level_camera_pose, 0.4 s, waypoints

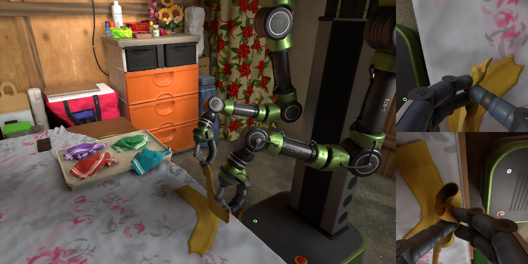R 40 582 983, 17 95 -27, 85 0 53, 0, tips 0 -16 143, 12 -3 144, -12 -3 143. L 108 583 703, 4 100 -9, -94 0 -34, 0, tips 0 16 143, 12 4 144, -12 3 143. Base. Camera 1192, 0 41 91, 100 0 0
R510645496517595473585500553000t500500500i500500500m500500500 L527646426504600491406500466000t500500500i500500500m500500500 B500500500

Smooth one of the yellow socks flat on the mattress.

R507651495516596475584500554000t500520490i500485491m500486492 L522651423503600492406500467000t500478489i500517490m500514492
